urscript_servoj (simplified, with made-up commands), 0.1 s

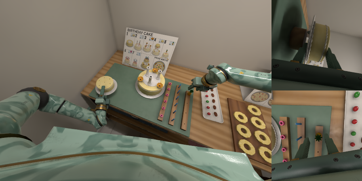R joints 88 58 -111 100 -128 63 -146, 492 -332 113, 26 1 -96, -1 -100 -1, 42. L joints 53 42 -124 102 -4 -127 88, 423 266 87, 99 17 1, -1 0 100, 49. Torso joints 411. Base. Camera 112 9 614, 53 7 -84, 12 -99 0
right: servoj([1.5383, 1.0151, -1.9448, 1.7397, -2.2304, 1.1003, -2.5469])
right: rq_move(158)
left: servoj([0.9291, 0.7255, -2.1720, 1.7879, -0.0729, -2.2216, 1.5315])
left: rq_move(141)
set_torso([0.411])
set_base([0.000, 0.000, 0.0000])

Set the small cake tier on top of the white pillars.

left: servoj([0.9281, 0.7333, -2.1644, 1.7993, -0.0834, -2.2369, 1.5304])
left: rq_move(144)
set_base([0.000, 0.000, 0.0005])
